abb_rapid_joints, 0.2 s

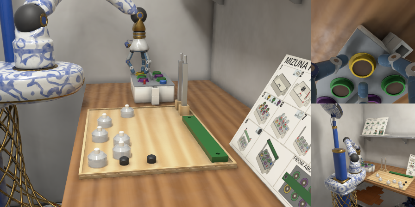R joints -67 54 -46 93 44 53 -3, 478 290 101, 2 -3 -100, 99 12 1, 54, tips 0 -35 147, 30 18 147, -30 18 147. Torso joints 585. Base. Camera 315 -1283 394, 14 95 -28, 99 -15 0
MoveAbsJ [-66.5,54.2,-46.3,92.6,44.4,53.3,-2.5], vmax, fine, tool0;
g_MoveTo 54.0;
Set_thumb [0.0,-34.8,146.6];
Set_index [30.4,17.8,146.7];
Set_middle [-30.3,17.6,146.7];
Set_torso [585.3];
Set_base [0.0,0.0,0.0];

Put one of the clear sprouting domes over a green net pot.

MoveAbsJ [-66.9,52.4,-47.1,93.7,43.4,53.9,-2.6], vmax, fine, tool0;
g_MoveTo 54.4;
Set_thumb [0.0,-34.9,146.5];
Set_index [30.0,17.9,146.7];
Set_middle [-29.8,17.2,146.7];
Set_base [0.1,0.2,0.0];
